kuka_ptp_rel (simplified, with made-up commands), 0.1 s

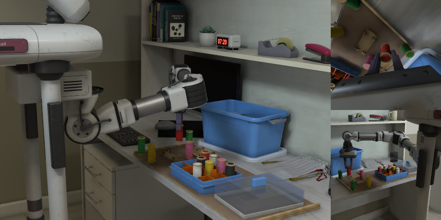R joints 17 103 -89 88 -78 91 -72, 738 260 119, 1 0 -100, 61 80 1, 30. Torso joints 525. Base. Camera -170 -1272 579, 47 86 -22, 88 -48 1

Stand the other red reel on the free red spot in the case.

PTP_REL {A1 0.95, A2 1.05, A3 1.16, A4 0.17, A5 1.04, A6 1.02, A7 0.10}
GRIP(26.7)
